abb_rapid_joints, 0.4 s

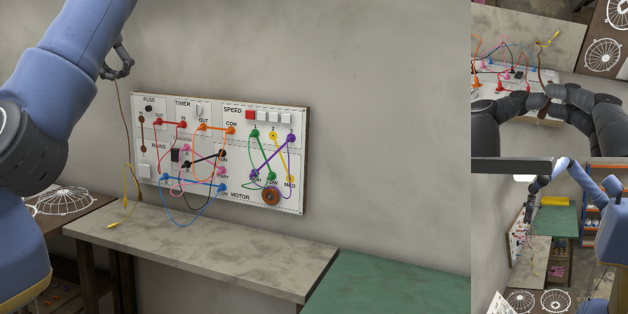R joints 138 3 -111 93 -70 34 81, 730 164 1323, 22 0 -98, -14 99 -3, 0, tips 0 -15 158, 15 3 161, -15 7 160. Torso joints 705. Base. Camera -398 -933 1526, 83 48 -29, 50 -87 -1
MoveAbsJ [138.0,3.1,-111.0,92.6,-69.5,34.2,81.1], vmax, fine, tool0;
g_MoveTo 0.0;
Set_thumb [0.0,-15.4,158.0];
Set_index [15.2,2.7,160.6];
Set_middle [-15.2,7.1,160.1];
Set_torso [704.6];
Set_base [0.0,0.0,0.0];

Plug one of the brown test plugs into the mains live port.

MoveAbsJ [140.9,2.8,-109.7,94.1,-69.4,28.4,83.1], vmax, fine, tool0;
Set_thumb [0.0,7.9,141.5];
Set_index [15.2,-16.5,145.9];
Set_middle [-15.2,-14.4,146.2];
